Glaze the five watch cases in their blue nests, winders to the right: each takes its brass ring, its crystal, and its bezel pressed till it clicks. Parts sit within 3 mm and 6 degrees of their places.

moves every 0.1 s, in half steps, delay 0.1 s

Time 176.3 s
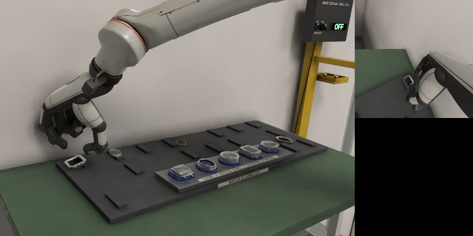C518 R449581435507598516408500539024t523535655i524599656m509562605r486557593l470555585e572484390

R496496497506562499500
R499500498505554497500
R501504497505536497500
R501508497504516498500
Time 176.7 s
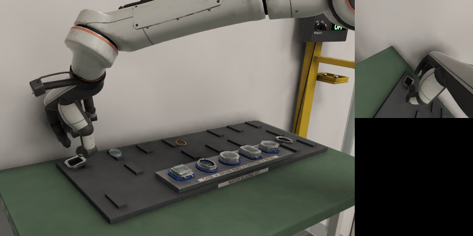C518 R448581435514598512434500575024t523535655i524599656m509562605r486557593l470555585e565495385

R504506500
hold
hold
hold
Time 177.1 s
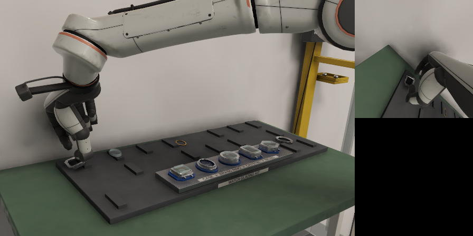C518 R448582435516598512439500580024t523535655i524599656m509562605r486557593l470555585e563500384

R504506498502500499500
R503514496504500498500
R503520496504500498500
R503518496
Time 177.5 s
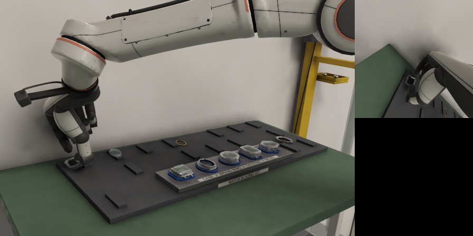C518 R448585435517598514439499579024t523535655i524599656m509562605r486557593l470555585e562501384

R502510499502500499500
R503504501
hold
hold
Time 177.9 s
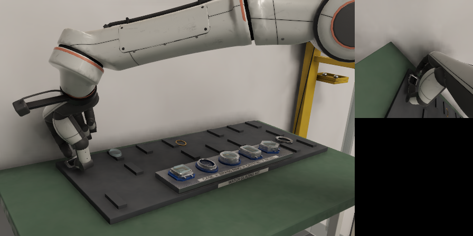C518 R448587435518597515439499580024t523535655i524599656m509562605r486557593l470555585e562504384

hold
R504498498
hold
Rt500503500i500498501
Rt501505500i501496501
Rt501505500i501495500
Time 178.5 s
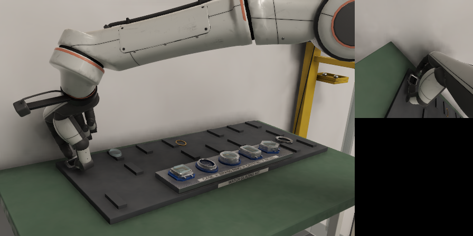C518 R448587435518597515439499580023t523536655i524598657m509562605r486557593l470555585e562503383

Ri501495500
Rt500502500i500495500
Rt500499499i500498499
Rt500505497i501493496m500500497r500501497l500501497
Rt501512495i502488494m500499495r500500496l501500496
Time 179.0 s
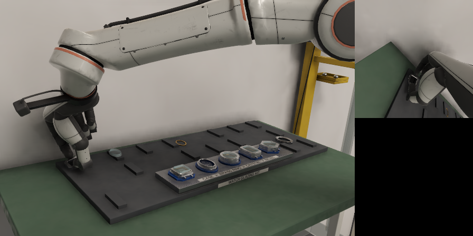C518 R448587435518597515439499580018t524538655i524593657m509562605r486557593l470555585e562503383

Rt501515494i502487494r500500496l501501496
Rt501516494i502485494m500500495r500500496l501501496
Rm500500495r500500496
Rr500501496l501501497
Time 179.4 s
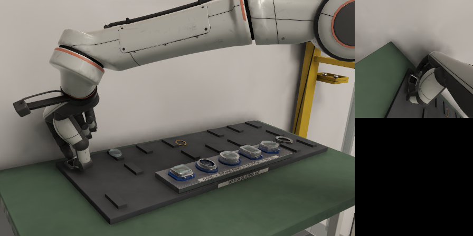C518 R448587435518597515439499580018t524538655i524593656m509561599r486557588l470557579e562503383

Rm500500496r500501496l500501497
R504494498m500500496r500501496l500501497
R504480498
R510466497m500501496r499501497l500501497
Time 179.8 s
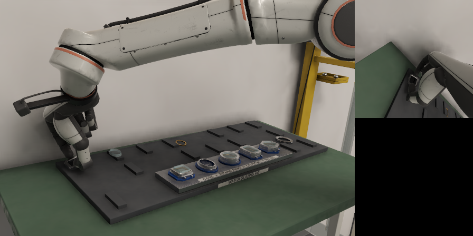C518 R448587434518597515439499580018t524538655i524593656m509561593r486558583l470558575e562503383

R528464494496500502500
R547470491496500505500
R561474490496500505500m500502498r500502498l500501499
R570484487496500505500
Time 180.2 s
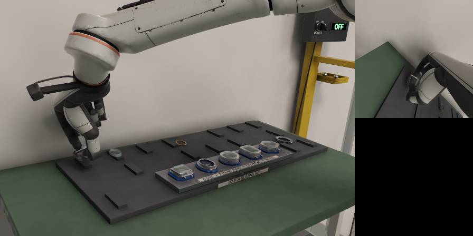C518 R455580433515598513439499579018t524538655i524593656m509562590r486558581l469559573e566491383

R580494484494500506500
R586498483492500506500
R595498483492502506500
R608498481492502506500
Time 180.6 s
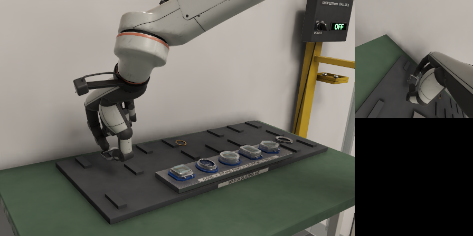C518 R471579430510599509439498579019t524538655i524593656m509564589r486560580l469560573e579471382

R616498479490500507500
R624498477490500510500
R620500479490502507500
R593500482491502505500
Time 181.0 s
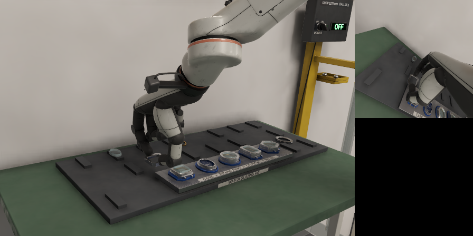C518 R496579425501600503439498579019t524538655i524593656m509564589r486560580l469560572e597454380

R556500490
R526500498497500499500
R507500501
hold
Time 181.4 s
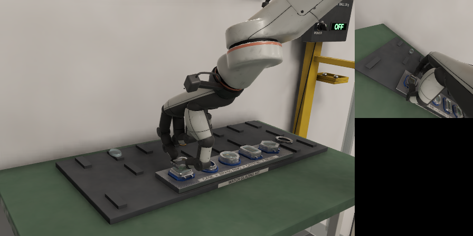C518 R506579423499600500439499579019t524538655i524593656m509564589r486560580l469560572e607448378

hold
hold
hold
R503500501
R501500502
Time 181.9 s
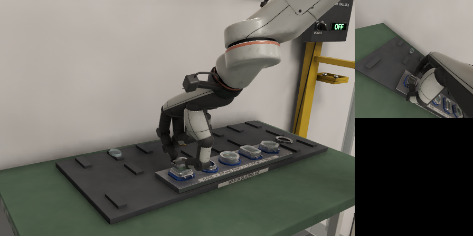C518 R506579423500600500439500580019t524538655i524593656m509564589r486560580l469560572e607448379

hold
hold
R502504499
R504512498
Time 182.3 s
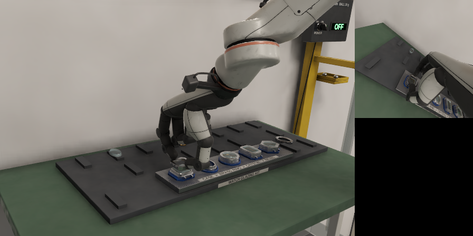C518 R506579424500600500439500579019t524538655i524593656m509564589r486560580l469560572e607448379

R504514498
R502510499
R503508501
R503508501
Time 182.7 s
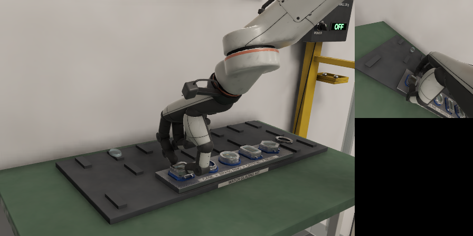C518 R506582423500600500439500580019t524538655i524593656m509564589r486560580l469560572e605449379

hold
R502502499
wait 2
R502498499
R502494499
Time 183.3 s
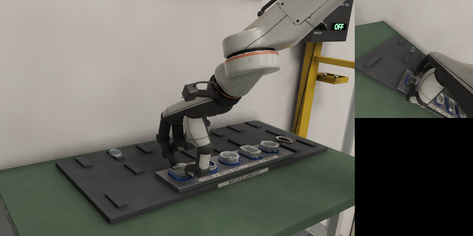C518 R506583424500600500439500579019t524538655i524593656m509564589r486560580l469560572e605450379

R502492499
hold
R503498501
R503502501
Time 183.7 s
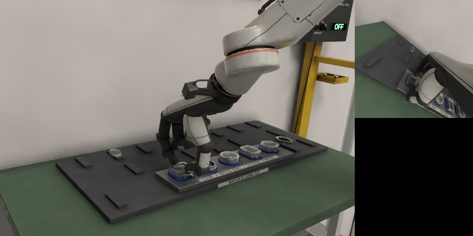C518 R506582424500600500439500580019t524538655i524593656m509564589r486560580l469560572e605449379

R502504499
R502506499
hold
hold
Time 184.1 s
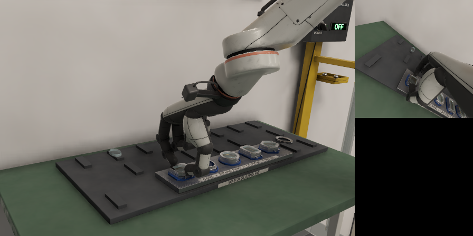C518 R506583424499600500439499579019t524538655i524593656m509564589r486560580l469560572e605450379

R502508499
R504514498
R504520498
R504526498
R504526498
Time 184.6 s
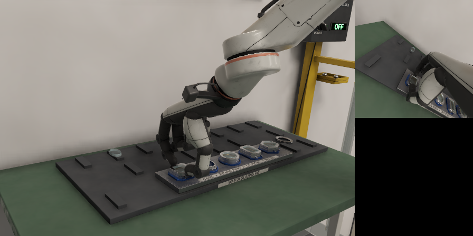C518 R505583424499600501439499580020t523537654i524593656m509564589r486560580l469560572e604450379

hold
R504514498
R504508498
R504504498
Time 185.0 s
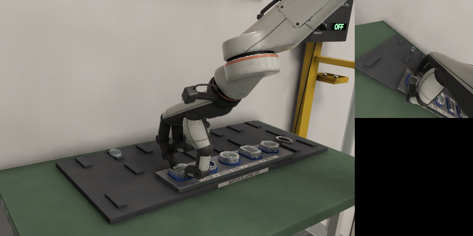C518 R505584424499600500440499580020t523537654i524592655m509564589r486560580l469560572e604450379

R504500498
hold
hold
R504498498
R502496499
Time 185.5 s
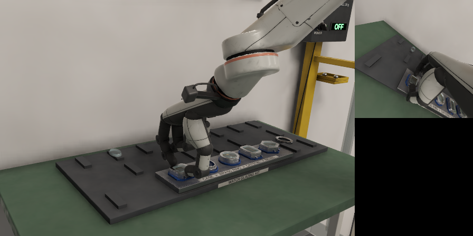C518 R505583424499600500439499580020t523538654i524593656m509564589r486560580l469560572e604450379

R503496501
R503496501
hold
R502496499
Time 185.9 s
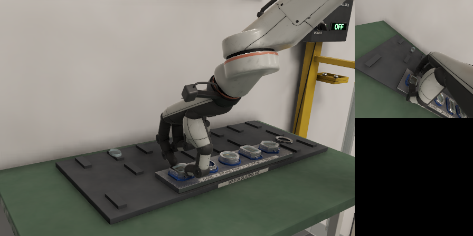C518 R506583424500600500439500579019t523538655i524593656m509564589r486560580l469560572e605450379

hold
hold
hold
R503500501
R501502502
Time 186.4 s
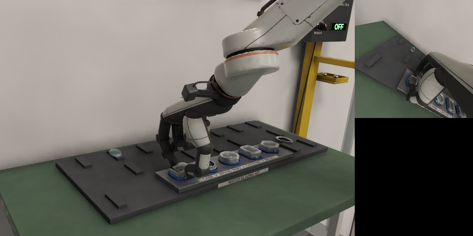C518 R506583424500600500439500580019t523538655i524593656m509564589r486560580l469560572e605450379

R502504499
R502504499
hold
hold
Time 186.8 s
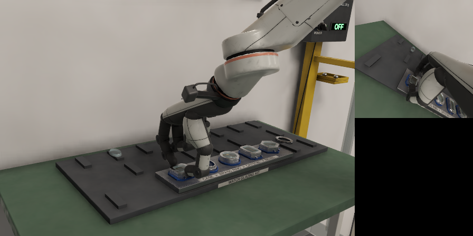C518 R505583424499600500439499580020t523537655i524593656m509564589r486560580l469560572e604450379

hold
Rt501508497i502492497
Rt501500500i500499500
Rt500499500i500501500
Rt500498500i500502500
Rt500497500i500503500
Rt499496500i499504500
Ri499504500
Rt500499500m500499504r500499502l500499502
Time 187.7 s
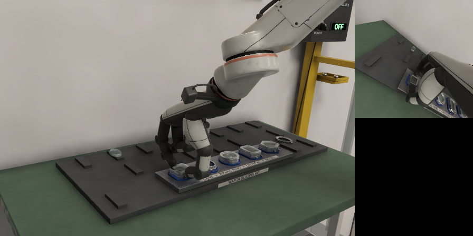C518 R505584424500600500439500580024t523534655i524596656m509564589r486560580l469560572e604450379

Rm500499508r500496505l501497507
Rt501501500m500499508r500498508l500498505
Rm500500509r500499506l501498507
Rm500499508r500500504l501498505
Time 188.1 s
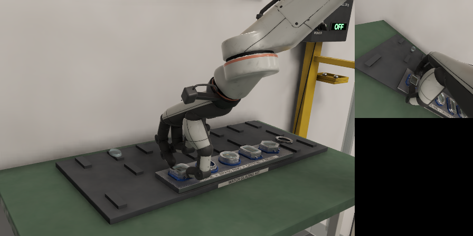C518 R505584424500600500439500579026t523533655i524598656m509563596r486557585l469557578e604450379

Rm500499507r500500503
Rr500500503l501499503
Rm500500502r500500503
R502496499r500500503
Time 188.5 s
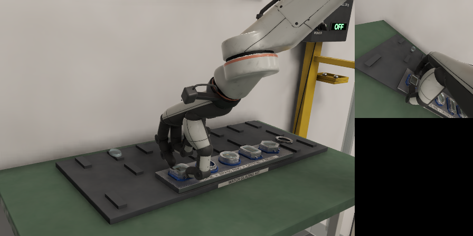C518 R505584424500600500439500580025t524534655i524598656m509562604r486557590l470555583e604450379

R502490499r500500503l500500501
R503488501
R503488501
R502492499
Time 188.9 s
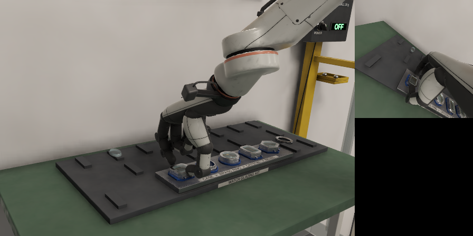C518 R505583424500600500439500579025t524534655i524598656m509562605r486557593l470555585e605449379

hold
hold
hold
R501492502t501506500i501495500
R502486508
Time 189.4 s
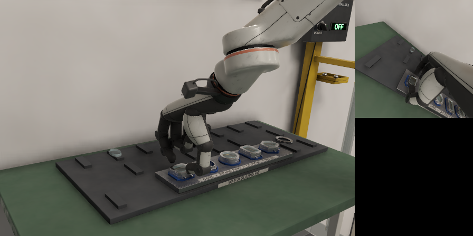C518 R505582424500600500439500580025t524534655i524598656m509562605r486557594l470555585e605449379

R504482534
R508484562t500503500i500495500
R509488597
R511494623500498500500
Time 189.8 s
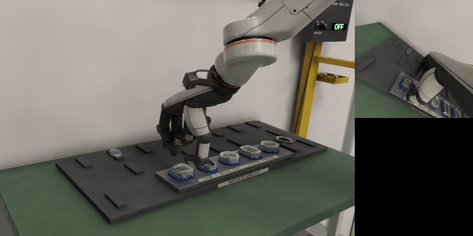C518 R506579431500600500439500579016t525540655i525593656m509562605r486557594l470555585e607449381

R511498635t500502500
R512500634501498502500t500502500i500499500
R511510619t500498500
R510522599t500501499i501496499m500500499r500500499l501500499
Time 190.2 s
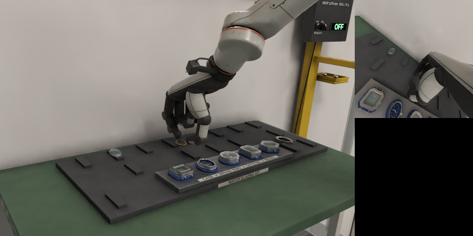C518 R508579458501600499438501578012t525542655i525590657m509562605r486557594l470555585e605453393

R506526562503500501500t500501500i500499500m500500501r499500500l501500500
R504520529t500504499i500497499m500500499r500500499l500500499
R502510508t500501500i500501500m500500501r500500501l500500501
Ri500501500
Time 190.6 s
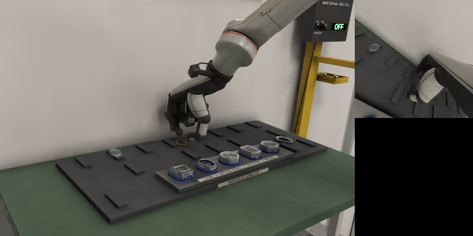C518 R509584473501600499437501578011t525543654i525589656m509562605r486557593l470555584e601458401

hold
hold
hold
Rl500500499
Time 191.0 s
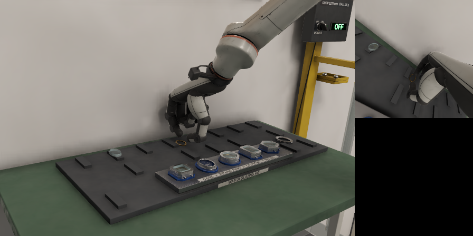C518 R509585473500600500438500578011t524544654i525590656m509562605r486557594l470555585e601458401

R501496497
hold
hold
hold
R502506499
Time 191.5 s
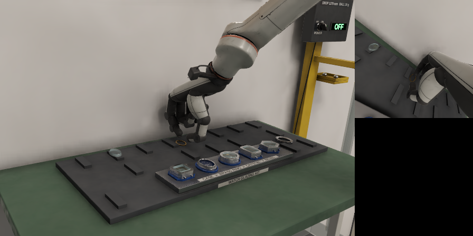C518 R509585473500600500438500578011t524544654i525590656m509562605r486557594l469555584e601458401

R502516499
R504520498
R504518498
R502512499
